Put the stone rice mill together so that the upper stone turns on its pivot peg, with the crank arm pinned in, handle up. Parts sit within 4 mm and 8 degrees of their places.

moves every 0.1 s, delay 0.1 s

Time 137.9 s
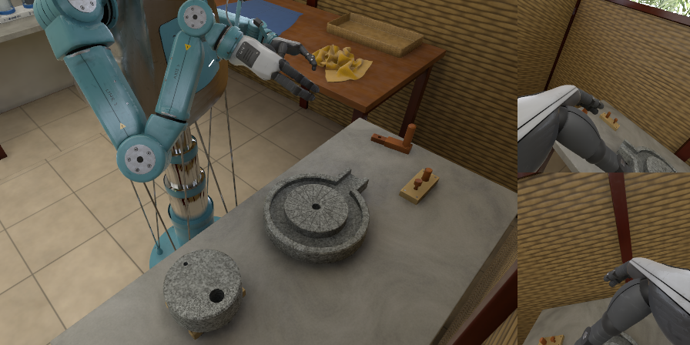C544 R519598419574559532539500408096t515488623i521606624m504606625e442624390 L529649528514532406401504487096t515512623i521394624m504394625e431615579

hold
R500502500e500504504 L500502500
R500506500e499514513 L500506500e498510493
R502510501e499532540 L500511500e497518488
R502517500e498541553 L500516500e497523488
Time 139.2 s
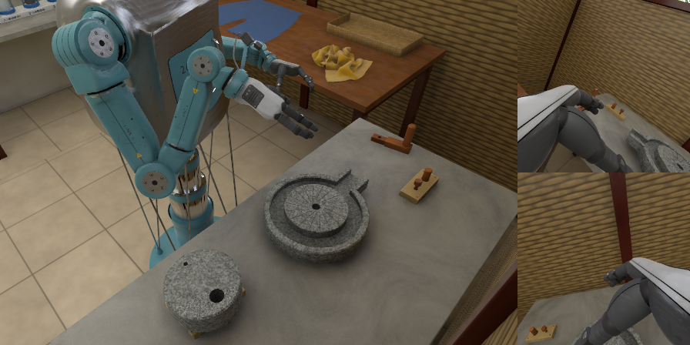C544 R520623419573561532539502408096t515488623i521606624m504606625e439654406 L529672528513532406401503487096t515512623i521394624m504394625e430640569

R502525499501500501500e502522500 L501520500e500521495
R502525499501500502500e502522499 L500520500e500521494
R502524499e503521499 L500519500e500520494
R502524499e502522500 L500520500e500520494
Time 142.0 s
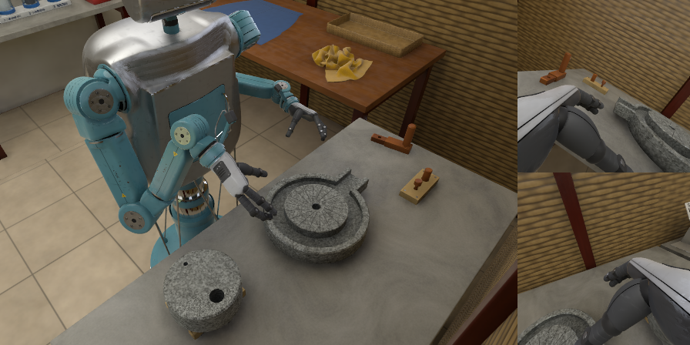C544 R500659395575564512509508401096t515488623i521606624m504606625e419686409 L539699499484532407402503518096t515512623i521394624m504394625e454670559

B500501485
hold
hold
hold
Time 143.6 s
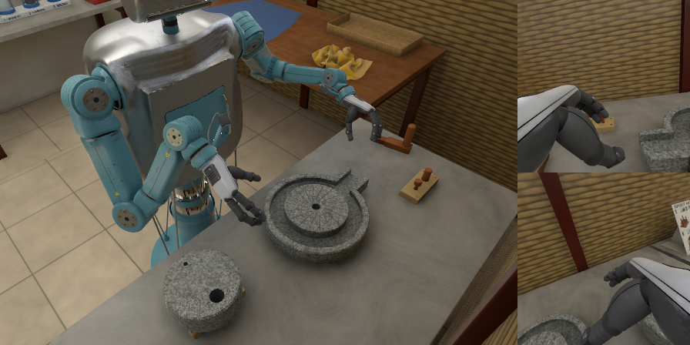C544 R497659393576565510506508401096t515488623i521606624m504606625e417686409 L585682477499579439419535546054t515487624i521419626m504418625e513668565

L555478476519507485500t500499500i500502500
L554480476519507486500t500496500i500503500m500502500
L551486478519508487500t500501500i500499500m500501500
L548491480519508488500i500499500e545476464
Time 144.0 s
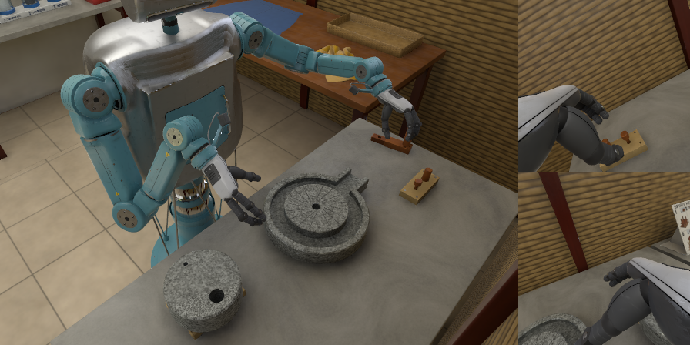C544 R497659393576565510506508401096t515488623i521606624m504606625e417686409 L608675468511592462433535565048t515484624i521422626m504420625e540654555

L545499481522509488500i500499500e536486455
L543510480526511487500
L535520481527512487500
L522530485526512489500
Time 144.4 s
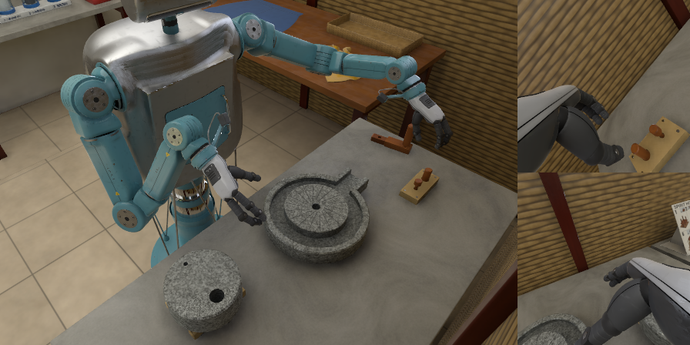C544 R497659393576565510506508401096t515488623i521606624m504606625e417686409 L627678461525597493449519584050t515485624i521421626m504420625e553649535

L511533491523510492500
L503530495517507494500
L500521497510505496500
L499511498505502499500
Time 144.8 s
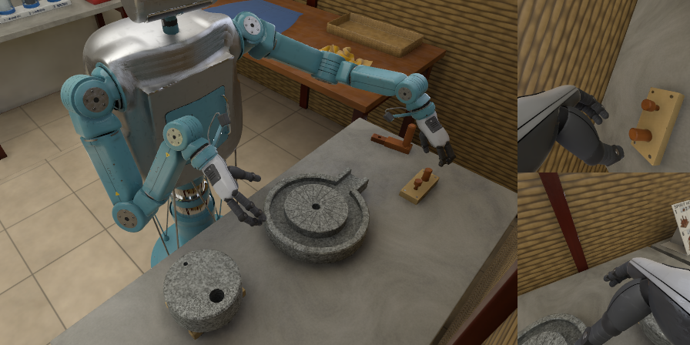C544 R497659393576565510506508401096t515488623i521606624m504606625e417686409 L630690460535593514460501592050t515485624i521421626m504420625e555650526

hold
L500501500500500500500
L500500500
hold
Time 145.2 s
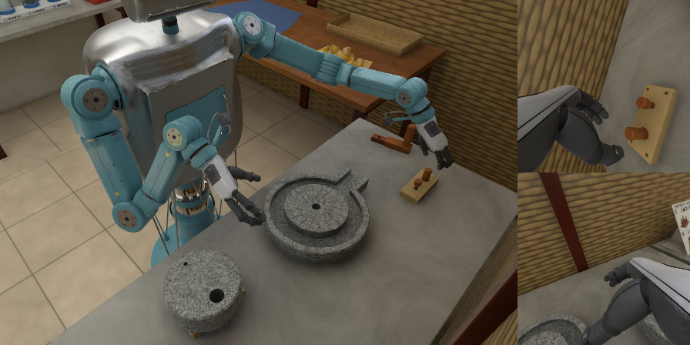C544 R497659393576565510506508401096t515488623i521606624m504606625e417686409 L630690459535593515460500592050t515485624i521421626m504420625e555650525

L499506500t500495500i500505500m500505500
L499516501
L500523501t500495500i500506500m500505500
L500525500t500496500i500506500m500505500
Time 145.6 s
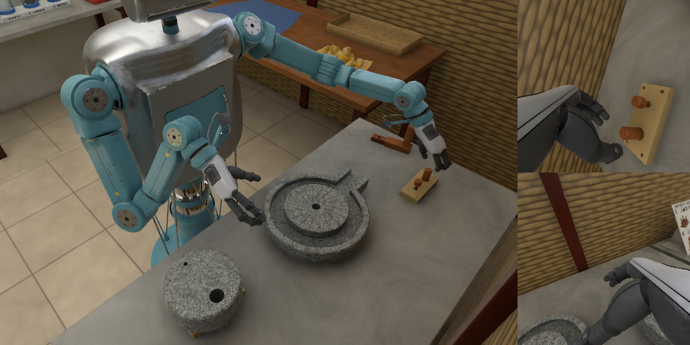C544 R497659393576565510506508401096t515488623i521606624m504606625e417686409 L630696460535593515460500592041t515481624i521425626m504425625e554652525

L499522500t500496500m500504500
L499517500t500499500i500502500m500501500
L500511501t500495499i500504499m500502499
L500505500t499500500i500501500m500501500
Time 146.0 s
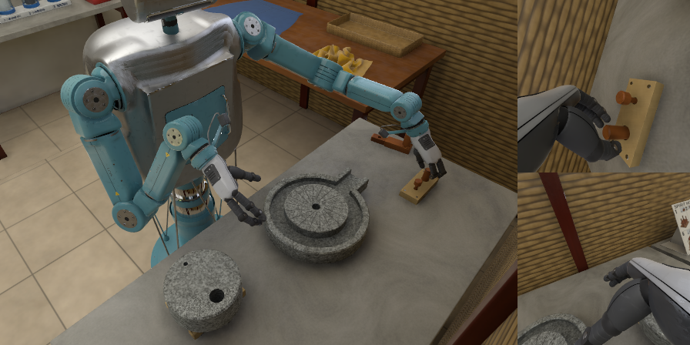C544 R497659393576565510506508401096t515488623i521606624m504606625e417686409 L630704460535593515460500592034t515478624i521430625m504428625e553655523

Lt500496499i500503499m500502499
Lt500500501i500498500m500501500
hold
Lt500497501i500503501m500504501
Lt500494500i500504501
Lt500493499i500505500m500504500
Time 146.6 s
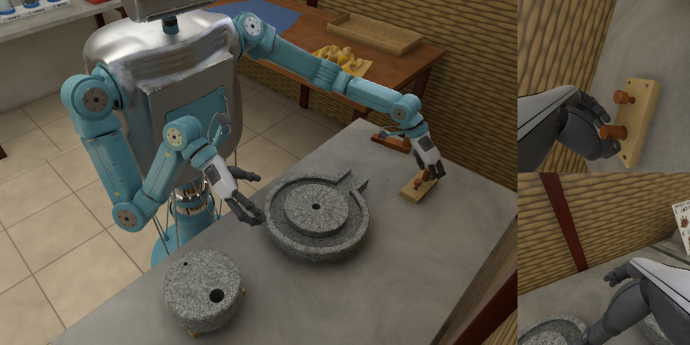C544 R497659393576565510506508401096t515488623i521606624m504606625e417686409 L629704460535593515460500592028t515475625i521432626m504432625e552655523

Lt500494500i500507500m500505500
Lt500495500i500507500m500505500
Lm500505500
Lt500501499i500500499m500505500
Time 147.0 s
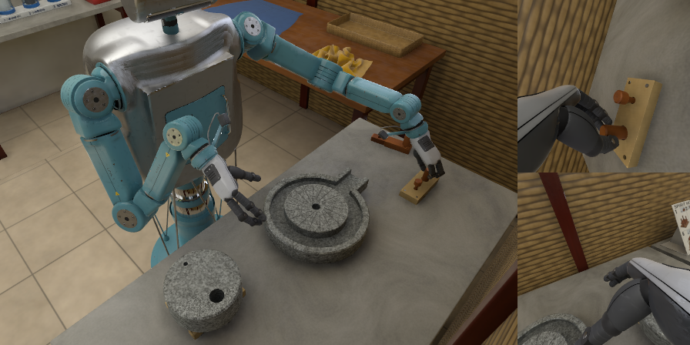C544 R497659393576565510506508401096t515488623i521606624m504606625e417686409 L629704460535593515460500592018t515470625i521438626m504437626e552655523

Lt500501499m500503500
Lt500493498i500506498m500501499
Lt501487497i500509498
Lt500489498i500507499
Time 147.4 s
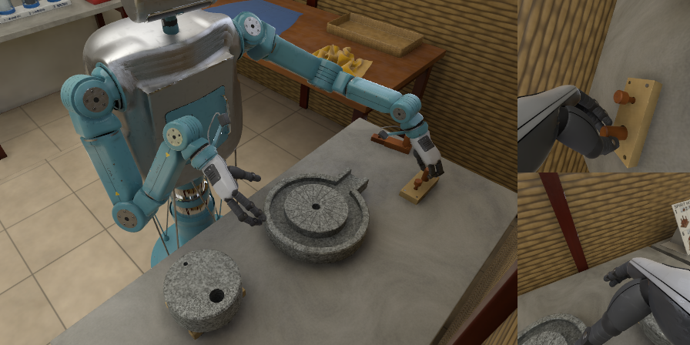C544 R497659393576565510506508401096t515488623i521606624m504606625e417686409 L629704460535593515460500592017t515470624i521439625m504439626e552655523

Lt501490498i499507499m500502499
Li499508498m500503499
hold
hold
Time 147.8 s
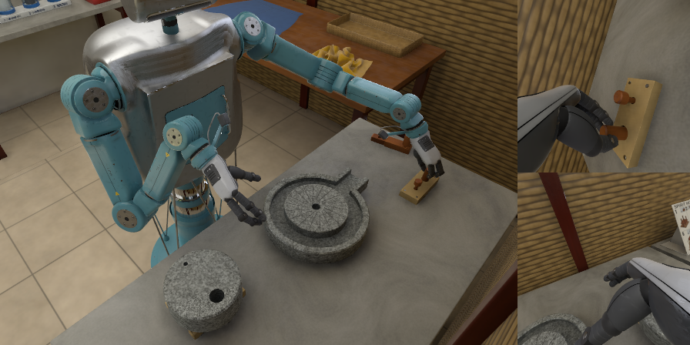C544 R497659393576565510506508401096t515488623i521606624m504606625e417686409 L629704460535593515460500592015t515469625i521439626m504438625e552655523

R512512505508496502500t500505501i500495501m500495500e502497493 L500486500t501490498
R523524509517492505500e504494485 L498472499
R523528506525492508500i500495501m500495500e508489479 L489466495500503500500t501489497i499509497
R516526502530495511500t500502500i500499500m500499500e511487476 L477469490500506501500m500503499
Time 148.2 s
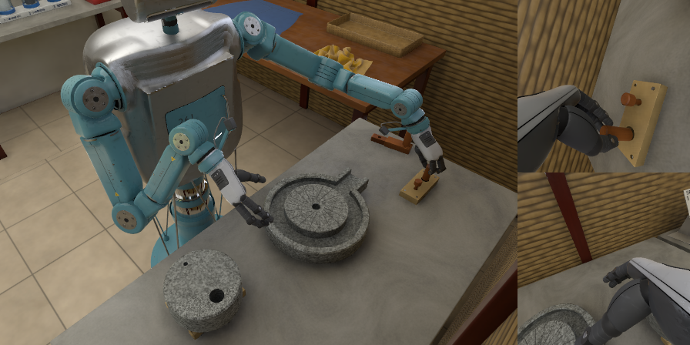C544 R503666396571565526512525404094t515492624i521601625m504602625e419684404 L629696459535593515461500592015t515469625i521439626m504439625e554652526

R508522496533501514500t500507501i500496501m500499500e511485474 L463473486500509501500t502488497
R501516492533506515500t500502500i500498500m500498500e508483473 L452477481499512502500i499510497
R496508488532509514500t500504501i500498500e505482473 L447481479499514502500
R493502485530512514500t500498500m500498500e502482473 L445485478500514501500
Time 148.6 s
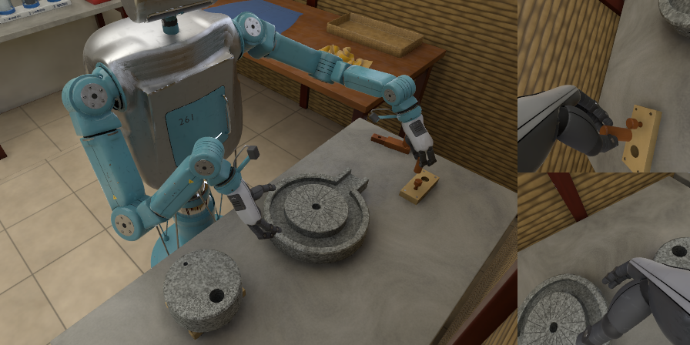C544 R506674395561558554501568427087t515497625i521598626m504600625e423677393 L612685452535593509475500597015t515469625i521440626m504439625e553651532

R492496484527513513500t500499500i500501500e500480473 L444489477500514501500
R491491485524513511500m500499500e497480474 L443493477500513502500
R492489487520511509500e495483478 L443497477500513501500
R493490489514508507500e496486484 L443499477500513501500
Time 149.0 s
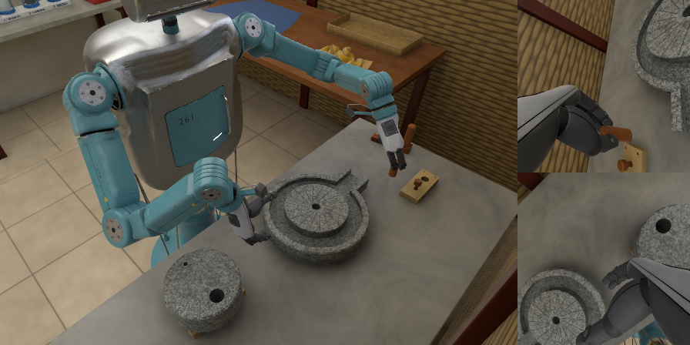C544 R502671389563546563476588460088t515496625i521599626m504599625e422669382 L588681443536593502494500600015t515469625i521440626m504439625e552653532

R496493493507505503500e498492491 L443500477500514501500
R499497497502502501500 L443500477500514500500
R500500500 L444501478500513500500
L445500478499513500500
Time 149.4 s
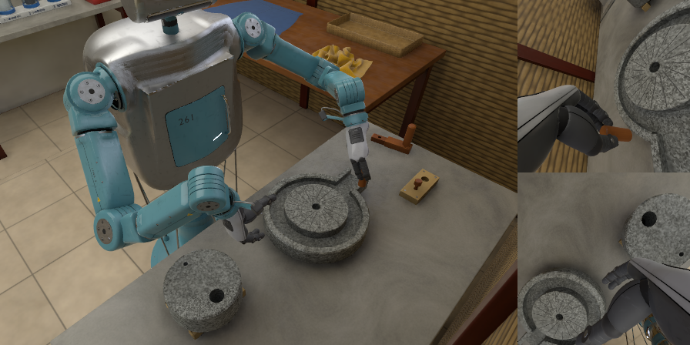C544 R501668387565543563469591471088t515496625i521599626m504599625e421667380 L563681433536593495514500599015t515469625i521440626m504439625e550658525

L448502479499512499500
L453504481500510499500
L464507485500509500500
L475509490500508500500
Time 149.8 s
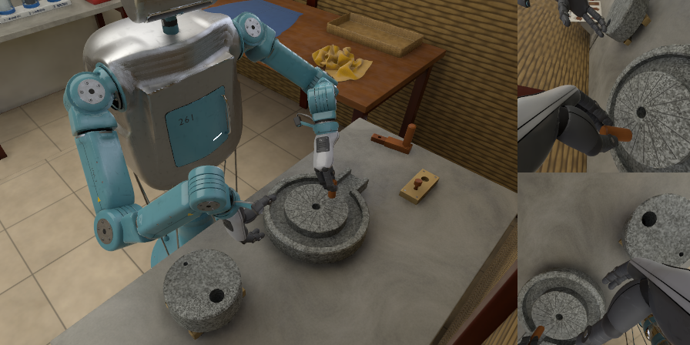C544 R501669387565543563469590470088t515496625i521599626m504599625e421667380 L542682424536593489530500595015t515469625i521440626m504439625e547663516

L487507495
L496503499
hold
hold
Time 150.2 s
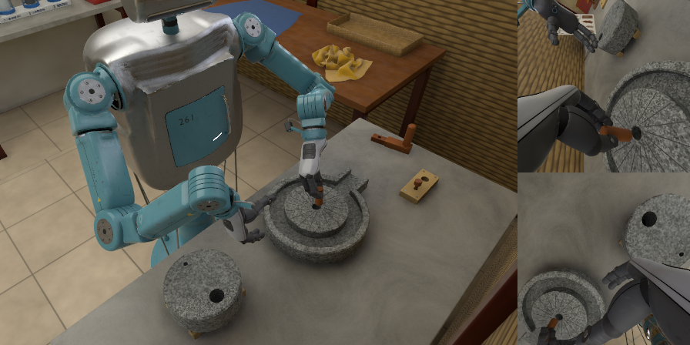C544 R501669387565543563469590470088t515496625i521599626m504599625e421667380 L537684422535593487535500594015t515469625i521440626m504439625e546664515

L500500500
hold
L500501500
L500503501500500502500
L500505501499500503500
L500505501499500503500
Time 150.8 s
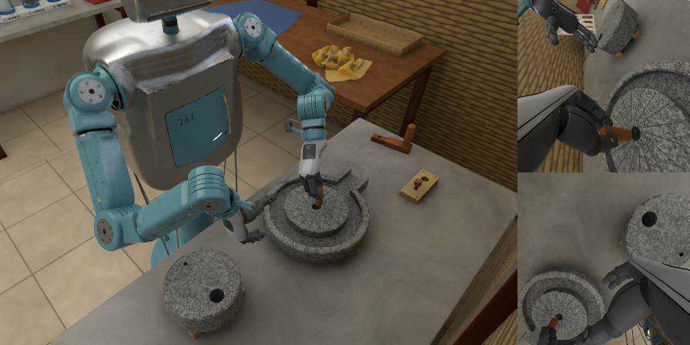C544 R501669387565543563470590470088t515496625i521599626m504599625e421667380 L537685423533593486535501594015t515469625i521440626m504439625e546665516

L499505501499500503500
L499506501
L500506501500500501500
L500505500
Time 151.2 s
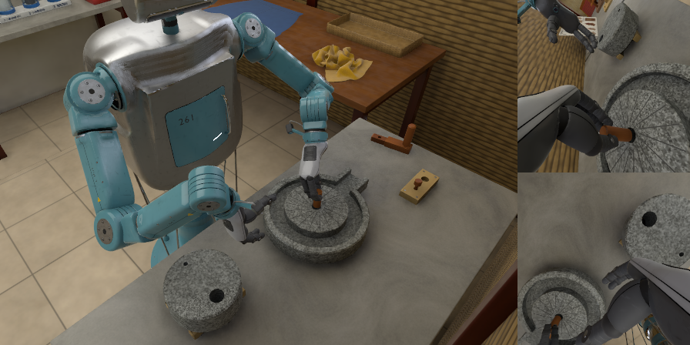C544 R501669387565543563470590470088t515496625i521599626m504599625e421667380 L537688423530594485535503594015t515469625i521440626m504439625e545666518

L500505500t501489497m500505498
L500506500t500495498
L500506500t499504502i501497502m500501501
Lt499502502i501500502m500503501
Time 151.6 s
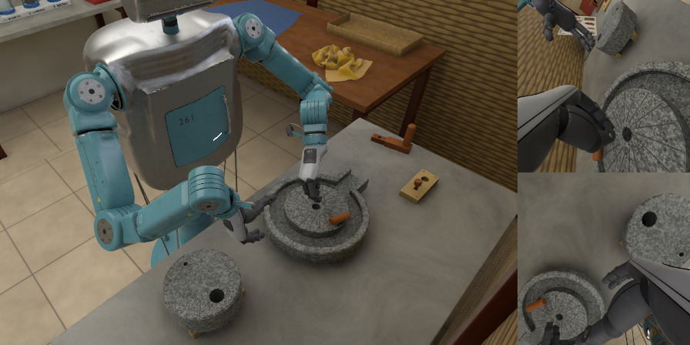C544 R501669387565543563469590470088t515496625i521599626m504599625e421667380 L537690423530594486535503594000t516459622i520448624m504443624e545666519

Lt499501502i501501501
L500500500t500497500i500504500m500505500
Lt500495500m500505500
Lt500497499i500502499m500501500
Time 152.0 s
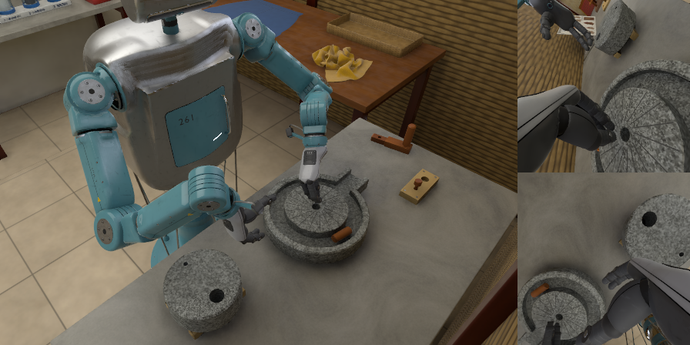C544 R501669387565543563469590470088t515496625i521599626m504599625e421667380 L537690423530594486535503594000t515460624i521448626m504446625e544666519

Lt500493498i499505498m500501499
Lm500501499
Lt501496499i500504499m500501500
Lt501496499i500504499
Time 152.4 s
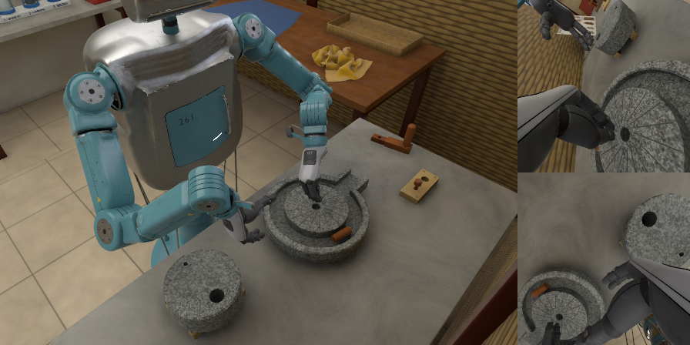C544 R501669387565543563470590470088t515496625i521599626m504599625e421667380 L537690423530594486535503594000t514458624i521449625m504448624e544666519

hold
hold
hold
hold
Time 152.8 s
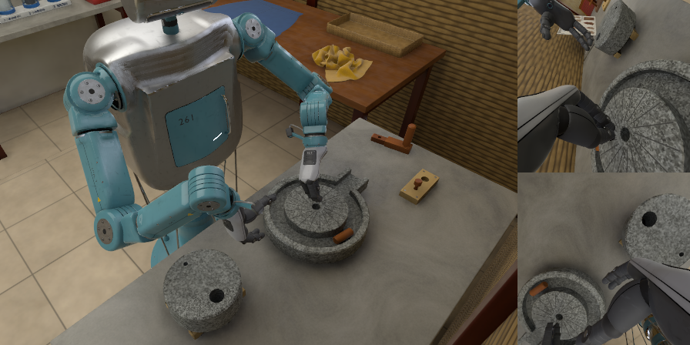C544 R501669387565543563469590470088t515496625i521599626m504599625e421667380 L537690423530594486535503594000t515458624i521449626m504448625e544666519

hold
L505498494500505500500t501499499i500501499m500497500
L509497488500510500500t500513501i500487502m500486502
L511497485499513499500t500529501i501474502m500475502
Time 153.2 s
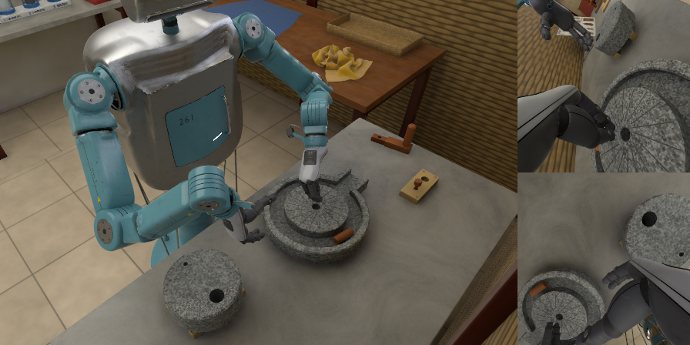C544 R501669387565543563470590470088t515496625i521599626m504599625e421667380 L538690421529594484540503592000t515459624i521448626m504447625e546665517

L512499485499514499500t500533500i500468500m500473500
L513499485499514499500t500526499i499478499
L513499485499513498500i499485498m500485499
L512501485499513498500
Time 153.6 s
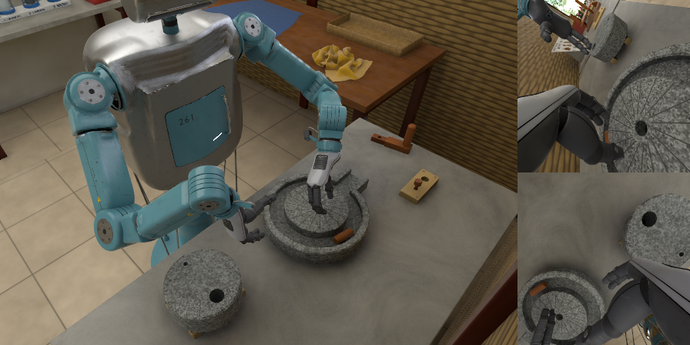C544 R501669387565543563469590470088t515496625i521599626m504599625e421667380 L543689415527594477558503582058t515491625i521417626m504419626e549661512

L512503485499514498500
L512504485499514498500
L512505485498514498500
L512506485498513497500
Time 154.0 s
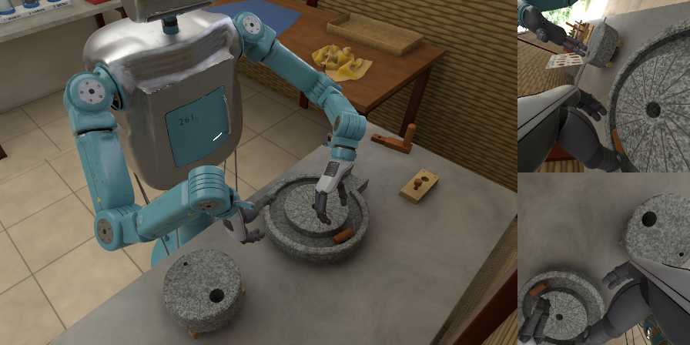C544 R501669387565543563469590470088t515496625i521599626m504599625e421667380 L548691408524592471573502568068t515495624i521412626m504412626e549659504

L511507486499513497500
L509507489499511497500
L507506492499508497500
L504503495
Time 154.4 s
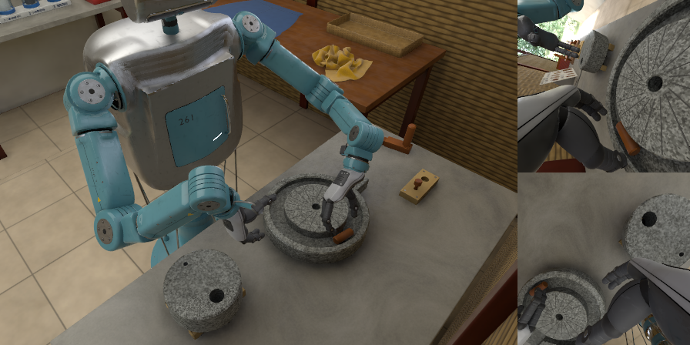C544 R501669387565543563469590470088t515496625i521599626m504599625e421667380 L552693402522591465584501554068t515495624i521412626m504412626e549657497

hold
L500500500500500500500
hold
hold
L499506500
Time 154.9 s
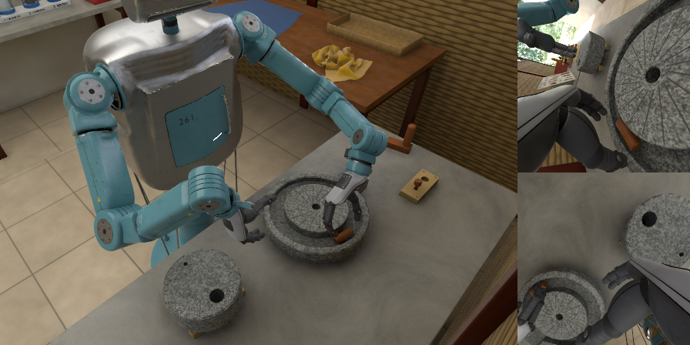C544 R501669387565543563470590470088t515496625i521599626m504599625e421667380 L553694401522591464585500552068t515495624i521412626m504412626e549657497

L499511500
L499512500
L499512500
L499512500
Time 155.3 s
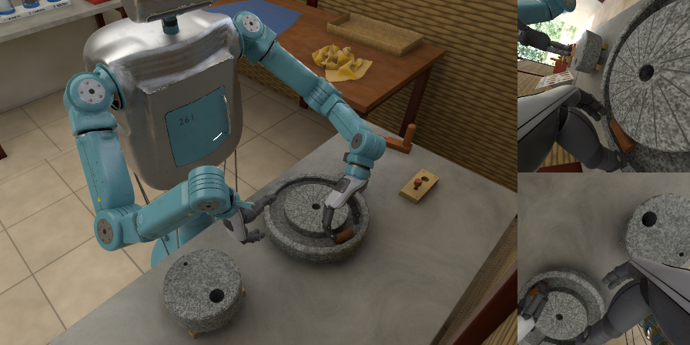C544 R501669387565543563469590470088t515496625i521599626m504599625e421667380 L553699401522591464585500552068t515495624i521412626m504412626e547659497

L500512500
L501512500
L500511500
L500506500
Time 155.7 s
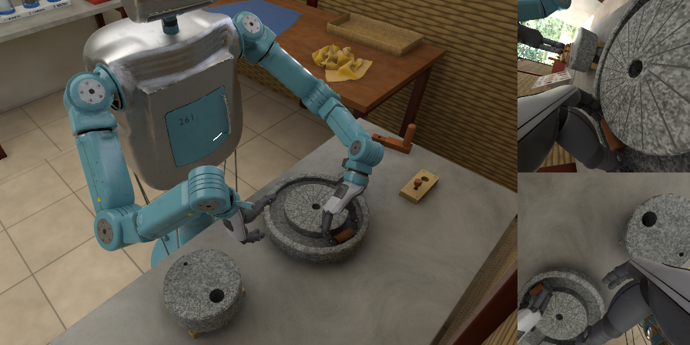C544 R501669387565543563469590470088t515496625i521599626m504599625e421667380 L553704401522591464585500552068t515495624i521412626m504412626e546660497

hold
hold
Lt500493501i500504500m500505500
Lt500493501
Lt500494500i500504500m500505500
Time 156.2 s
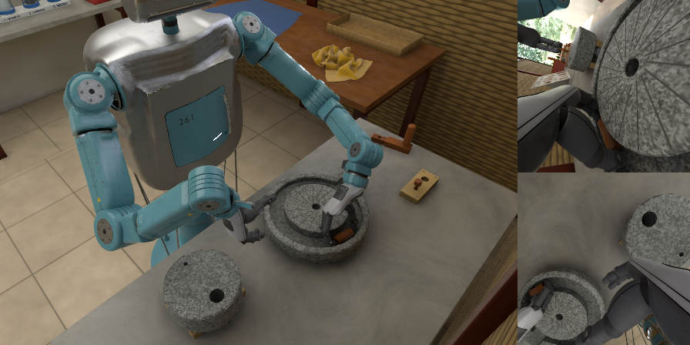C544 R501669387565543563470590470088t515496625i521599626m504599625e421667380 L553704401522591464585500552061t515491625i521414626m504415626e546660497

Li500504500m500505500
Lt500498500i500504500m500505500
Lt500501500i500504500m500501500
Lt500501500i500505500
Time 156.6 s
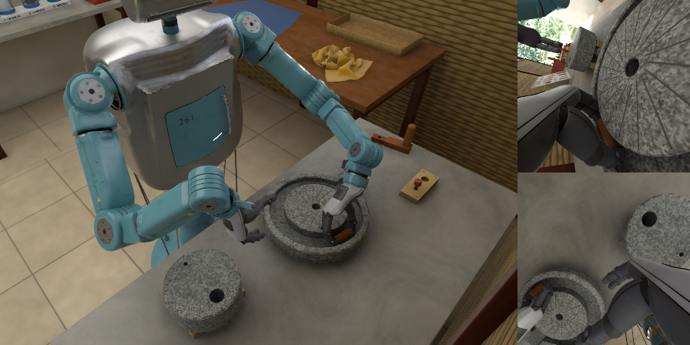C544 R501669387565543563469590470088t515496625i521599626m504599625e421667380 L553704401522591464585500552056t515489625i521418626m504419626e546660497

hold
Lt500497500i500501500m500502499
Lt501492500i500502500m500504499
Lt501488499i500505499m500505499
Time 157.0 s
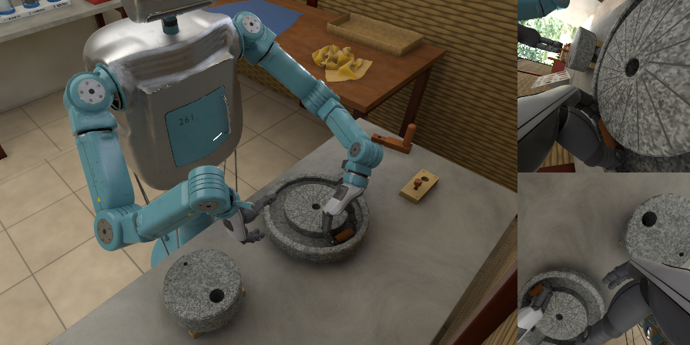C544 R501669387565543563470590470088t515496625i521599626m504599625e421667380 L553704401522591464585500552055t515490625i521419626m504419625e546660497

hold
Lt500489499i500507499m500505499
hold
hold
L500493500
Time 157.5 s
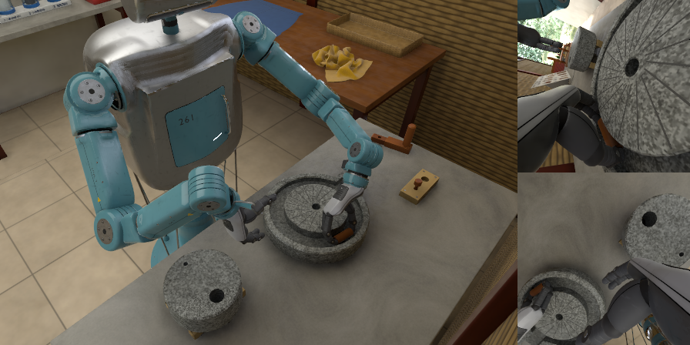C544 R501669387565543563470590470088t515496625i521599626m504599625e421667380 L553704401522591464585500552054t515488624i521419625m504420625e546660497

L500486500
L500481500
L499479501500501500500
L497481505
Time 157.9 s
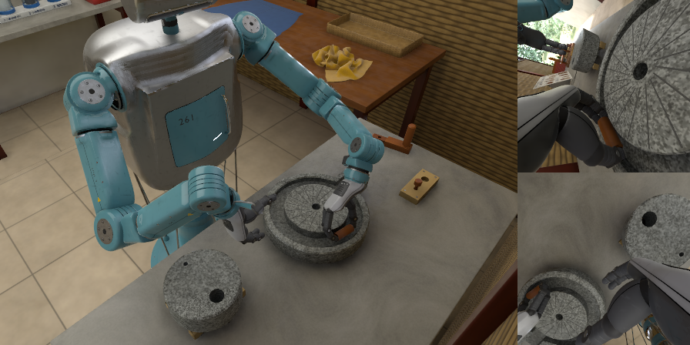C544 R501669387565543563470590470088t515496625i521599626m504599625e421667380 L553698401522591464585500552054t515488624i521420625m504420625e548658497

L494484510500503500500
L489490517500505500500
L484496523500506500500
L482500525500506500500
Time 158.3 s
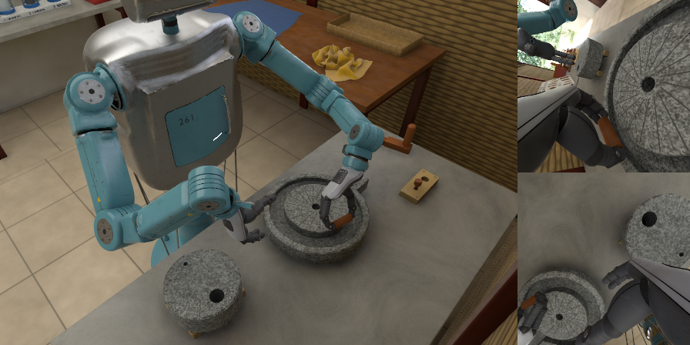C544 R501669387565543563470590470088t515496625i521599626m504599625e421667380 L549692407521591463588500548054t515488624i521420625m504420625e550658503

L484502523500506500500
L489507516501505501500
L494510508
L498508503
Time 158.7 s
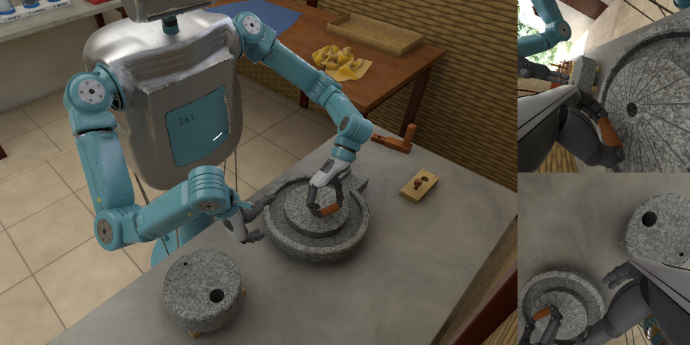C544 R501669387565543563470590470088t515496625i521599626m504599625e421667380 L543694415518591462591500541054t515488624i521420625m504420625e549660510

hold
hold
hold
L500501500500501499500
L500503499
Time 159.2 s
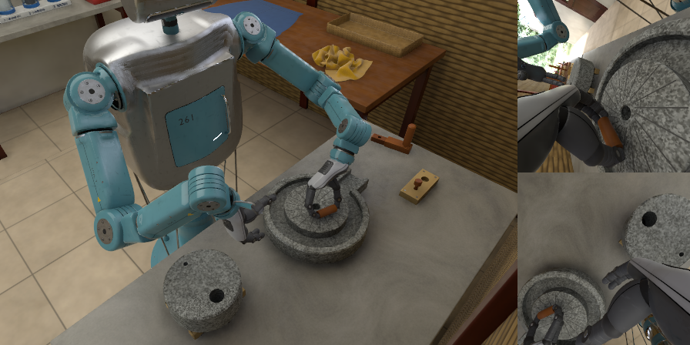C544 R501669387565543563469590470088t515496625i521599626m504599625e421667380 L543696416517591462591500541054t515488624i521420625m504420625e549660510

L500503499
L501503499500501500500
hold
L500501500
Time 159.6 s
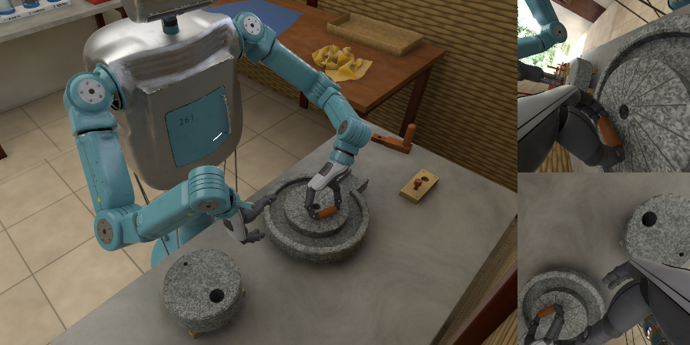C544 R501669387565543563470590470088t515496625i521599626m504599625e421667380 L543697415517591462592499539054t515488624i521420625m504420625e549660509

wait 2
Lt500495500i500503500m500502500
L500501500500499499500t500499500i501500500m500500501
Lt500501500i500499500m500499500
L500500500t500501500i500498500m500498500
L500492500t500502500i500497500m500497499
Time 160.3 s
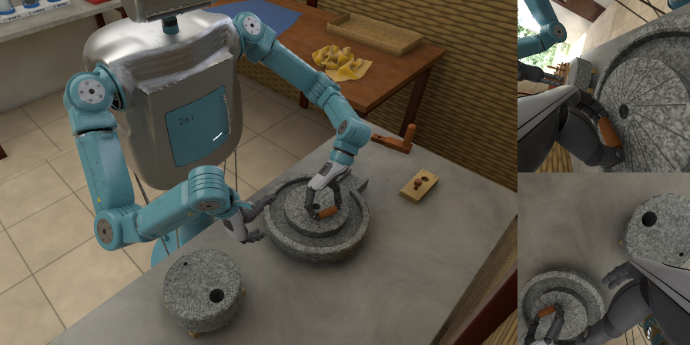C544 R501669387565543563470590470088t515496625i521599626m504599625e421667380 L543697415518590461592499540056t515490625i521419625m504419626e549660510

L500482499t500502500i500496500m500497500
L499477498501499500500t500507500i500492500m500492500
L497480498501497501500t500506500
L497487497502490502500
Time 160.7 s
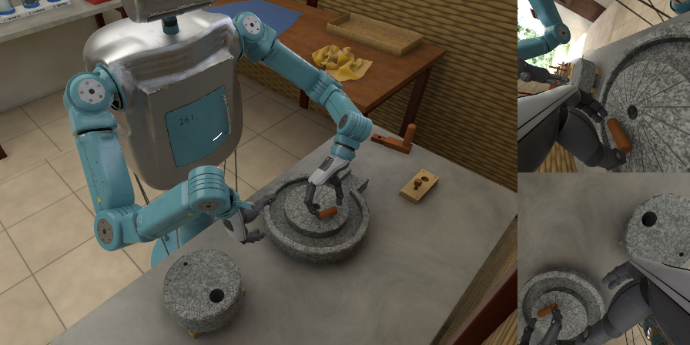C544 R501669387565543563470590470088t515496625i521599626m504599625e421667380 L543689415519591463591498541066t515494625i521413625m504413625e551658509

L498494498504482502500
L498497498504478502500
L497498497503476501500
L497498497503476500500
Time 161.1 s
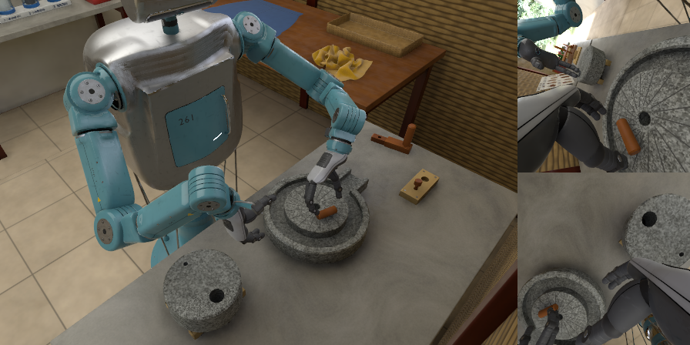C544 R501669387565543563470590470088t515496625i521599626m504599625e421667380 L542687414525593473577498564072t515497625i521410625m504410625e550658509

L497498497503476500500
L498499497502475499500
L497499497502475498500
L497498497501475497500
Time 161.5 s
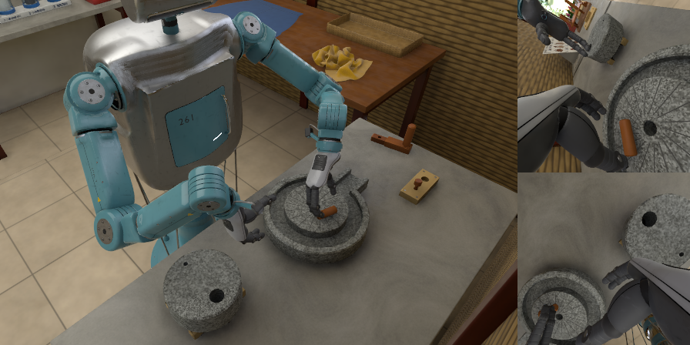C544 R501669387565543563469590470088t515496625i521599626m504599625e421667380 L541686414533593487549494587072t515497625i521410625m504410625e548661506

L497498497501476496500
L497499497500476495500
L497499497500476493500
L497500497500476493500
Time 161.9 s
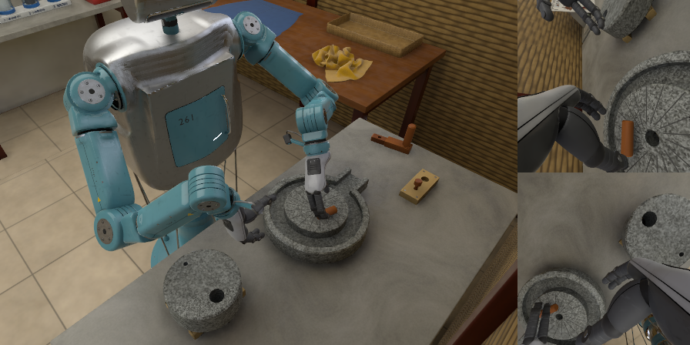C544 R501669387565543563469590470088t515496625i521599626m504599625e421667380 L540685413541591502515492599072t515497625i521410625m504410625e544664499

L497499496499477492500
L497499497498477491500
L497499497498478490500
L497500497498481491500
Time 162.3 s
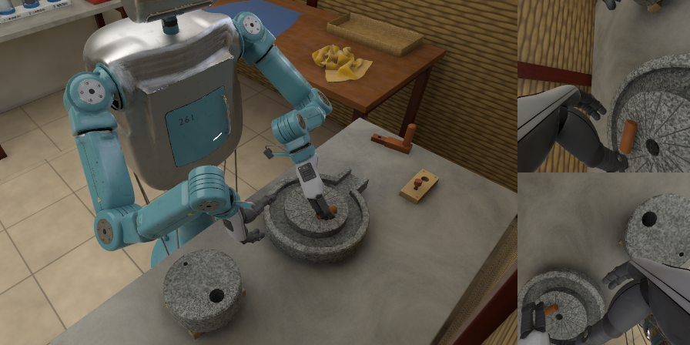C544 R501669387565543563469590470088t515496625i521599626m504599625e421667380 L539685412549586516479494598072t515497625i521410625m504410625e538666489

L498500497498485492500
L499500498499489494500
L499500499499492496500
L499500500
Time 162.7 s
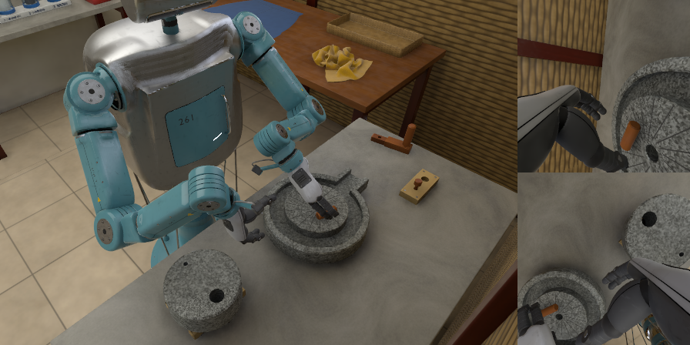C544 R501669387565543563469590470088t515496625i521599626m504599625e421667380 L539685412553581524459500591072t515497625i521410625m504410625e534667484

L499500500500499499500
hold
hold
L501508501499501503500t500495500i500507500m501506500
